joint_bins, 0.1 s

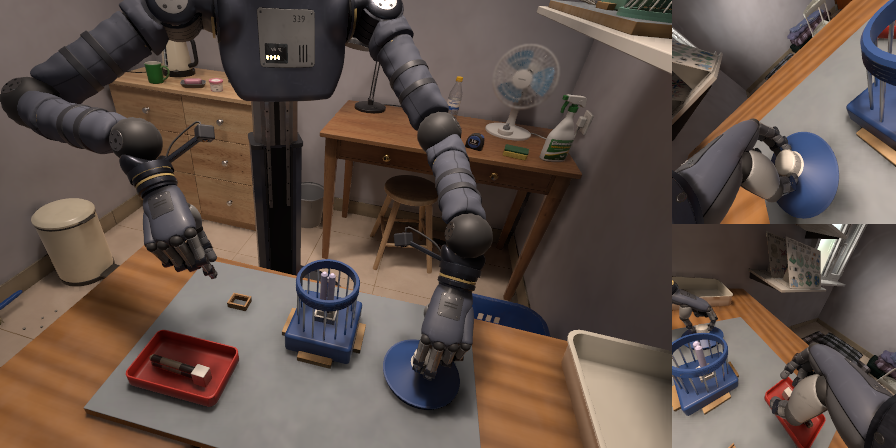R joints 27 58 -43 117 39 -49 59, 521 -203 209, 10 37 -92, 99 0 10, 17, tips 15 24 124, 15 70 125, 7 43 74, -10 41 66, -22 39 59. L joints 49 16 -48 49 56 -47 -21, 686 131 73, 0 0 -100, -80 60 0, 30, tips 15 -24 124, 24 -69 125, 6 -69 125, -10 -40 63, -21 -39 56. Torso joints 785. Base. Camera 1008 -162 614, -78 27 -57, 29 96 6

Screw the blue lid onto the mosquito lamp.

128 128 128 128 128 128 128 44 128 128 128 128 128 128 128 128 128 128 128 128 128 128 128 128 128 128 128 128 128 128 41 128 128 128 128 128 128 128 128 128 128 128 127 128 128 128 128 128 128 128
